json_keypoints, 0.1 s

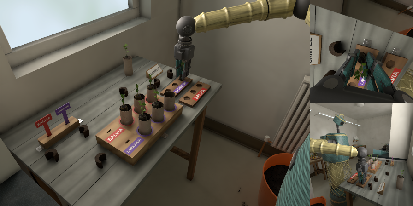R 733 -373 900, 0 1 -100, -100 -5 0, 21. Camera 258 434 1451, 49 -61 -62, -78 -62 0
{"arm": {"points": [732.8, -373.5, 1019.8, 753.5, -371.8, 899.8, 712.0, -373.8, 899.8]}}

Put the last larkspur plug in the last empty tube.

{"arm": {"points": [732.9, -372.8, 1034.3, 752.6, -371.0, 914.2, 713.0, -373.2, 914.3]}}
